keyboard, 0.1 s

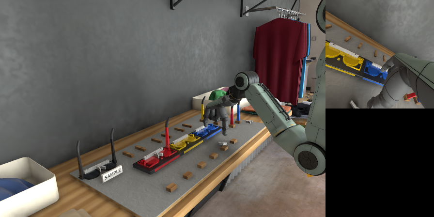R 215 372 1013, -5 100 6, -56 -8 82, 65, tips 20 0 149, 19 116 150, 8 52 89, -13 48 80. Base. Camera 436, -1 26 97, 100 5 0

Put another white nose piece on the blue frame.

> d5 f1 s17 k1 e2 l1 x13 thumb 0 4 0 index 0 -4 0
